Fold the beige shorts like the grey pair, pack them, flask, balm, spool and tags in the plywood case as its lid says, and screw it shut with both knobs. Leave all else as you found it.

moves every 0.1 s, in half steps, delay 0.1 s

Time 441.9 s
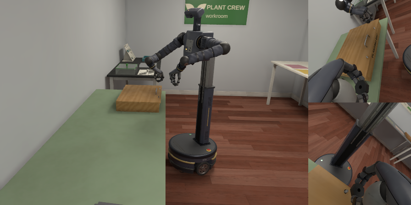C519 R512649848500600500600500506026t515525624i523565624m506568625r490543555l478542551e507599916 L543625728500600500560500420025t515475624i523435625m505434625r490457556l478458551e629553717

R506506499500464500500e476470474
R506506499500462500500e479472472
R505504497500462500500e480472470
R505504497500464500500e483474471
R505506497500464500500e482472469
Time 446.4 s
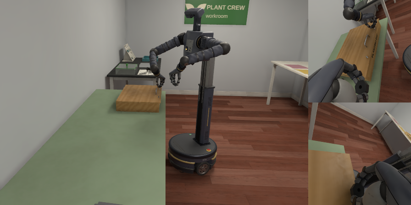C519 R515663848500600500568500573026t515525624i524565624m506568624r490543555l478542551e500589900 L543625728500600500560500420025t514474624i523434625m505434625r490457556l478458551e629553717

R502504499
Lt499480494m501512495
R500502500
Rt503519495i498494499m500489496
hold
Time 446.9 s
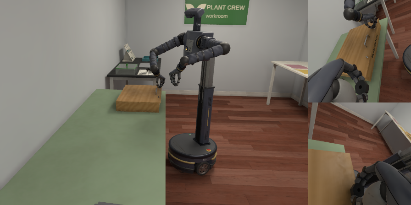C519 R515664848500600500568500573026t515525624i523565624m506568624r490543555l478542551e500589899 L543625728500600500560500420026t513475624i523435625m507433625r490457556l478458551e629553717

hold
R501500502
R501502502
R500504500
R500504500 Lt502479494
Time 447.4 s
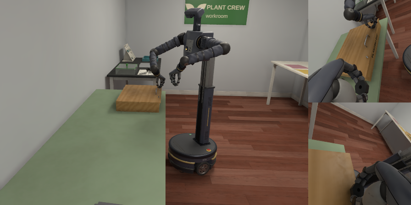C519 R515664848500600500568500573027t516525624i523566625m507568624r490543555l478542551e500590899 L543625728500600500560500420026t513475624i523435625m507433625r490457556l478458551e629553717

R500504500
hold
hold
R501502502500512500500t500519495i500493498
R501502502500526500500
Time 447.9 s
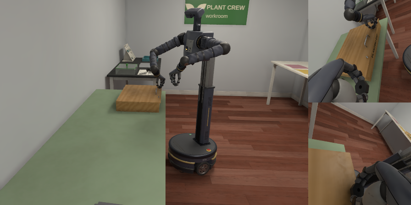C519 R515665848500600500570500571027t516525624i523565624m507568624r490543555l478542551e500590900 L543625728500600500560500420026t514475624i523435625m507433625r490457556l478458551e629553717

R501502502500540500500e501502524
R501502502499550498500
R503502501499556498500
R503502501500556500500
R502502499500556500500t503519495
